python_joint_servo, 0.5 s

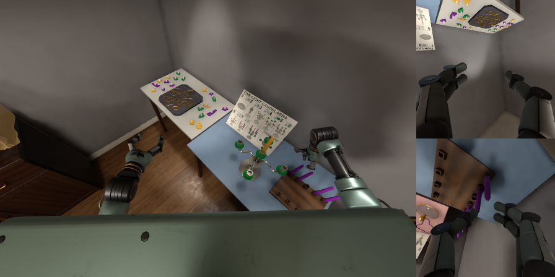R joints 1 41 88 24 -95 11, 399 -539 991, -10 -28 -96, 97 -24 -3, 27, tips 0 -22 145, 12 22 146, -12 22 147. L joints -36 12 136 0 -25 -90, 452 242 1176, 96 -8 -25, 13 98 17, 68, tips 0 43 146, 12 -41 147, -12 -42 147. Torso joints 935. Base. Camera 122 -3 1683, 54 -1 -84, -2 -100 0
right.servo_j([0.020, 0.708, 1.534, 0.422, -1.651, 0.199])
right.gripper.move(0.027)
right.move_thumb(0.000, -0.022, 0.145)
right.move_index(0.012, 0.022, 0.146)
right.move_middle(-0.012, 0.022, 0.147)
left.servo_j([-0.624, 0.216, 2.375, 0.003, -0.428, -1.572])
left.gripper.move(0.068)
left.move_thumb(0.000, 0.043, 0.146)
left.move_index(0.012, -0.041, 0.147)
left.move_middle(-0.012, -0.042, 0.147)
torso.move(0.935)
base.move(0.000, 0.000, 0.000)

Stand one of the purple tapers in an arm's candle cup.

right.servo_j([0.032, 0.689, 1.505, 0.388, -1.641, 0.280])
right.move_thumb(0.000, -0.023, 0.145)
left.move_thumb(0.000, 0.044, 0.146)
